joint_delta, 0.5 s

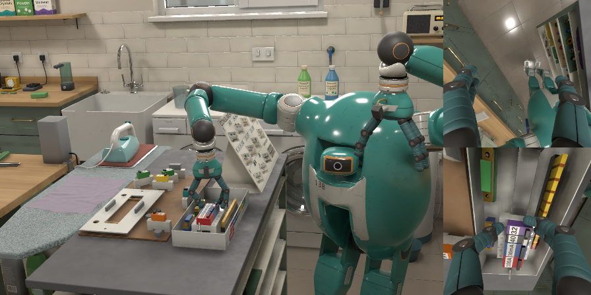R joints 79 88 -71 122 98 -79 -80, 371 -300 962, -2 5 -100, -67 74 5, 41, tips 0 -31 144, 12 17 143, -12 37 147. L joints 119 81 -72 92 -63 114 -46, 406 305 1248, 0 0 -100, 0 -100 0, 126, tips 0 75 145, 12 -74 147, -12 -74 147. Torso joints 481. Base. Camera 1468 836 1647, -68 -67 -30, -69 72 -5

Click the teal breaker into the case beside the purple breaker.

R499590517505543486678543t500479501i500532503m500513499 L500500500500500500500500
